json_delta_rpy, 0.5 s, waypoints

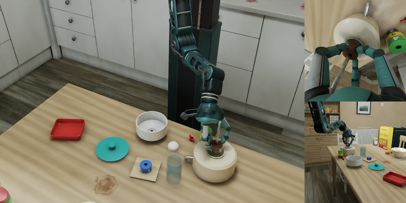R 399 366 124, 14 30 -95, -99 -5 -16, 36, tips 0 -32 152, 11 6 151, -29 17 153. Camera 1231 670 1009, -64 -44 -63, -56 83 -1

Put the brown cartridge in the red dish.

{"arm": {"position": {"x": 0.1, "y": 0.1, "z": 93.2}, "grip": 0.14, "thumb": {"thumb_x": 0.0, "thumb_y": 8.0, "thumb_z": -2.0}, "index": {"index_x": -3.0, "index_y": -2.0, "index_z": -2.0}, "middle": {"middle_x": 9.5, "middle_y": -5.5, "middle_z": -3.0}}}
